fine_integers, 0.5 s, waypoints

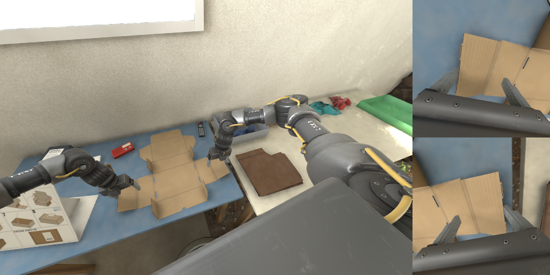R 491 -256 844, 0 13 -99, -5 -99 -13, 97. L 512 220 847, -1 -13 -99, -4 -99 13, 97. Base. Camera 123 -31 1520, 62 -27 -74, -40 -92 0
49128,-25635,84385,-30146,760,-4,9664,51172,22021,84652,30112,-608,-69,9671,0,0,0

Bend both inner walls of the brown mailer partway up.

49309,-20194,91691,-28507,647,-115,9476,50978,16519,91728,28485,-648,-89,9498,10,0,-4
